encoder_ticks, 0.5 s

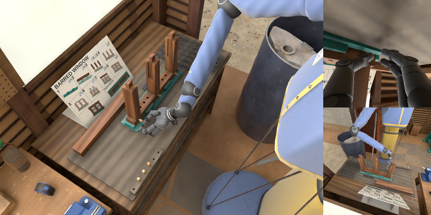R joints 56 30 -111 103 2 -61 2, 694 22 64, 66 19 -73, -31 95 -3, 18, tips 0 -21 177, 15 20 178, -15 20 179. Torso joints 932. Base. Camera 345 605 1239, 22 -51 -83, -91 -41 0
2685,2387,781,3224,2075,1357,2071,18,0,-21,177,15,20,178,-15,20,179,932,0,0,2048

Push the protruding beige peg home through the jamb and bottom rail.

2684,2388,789,3217,2065,1364,2073,19,0,-21,177,15,20,178,-15,20,179,932,0,0,2048
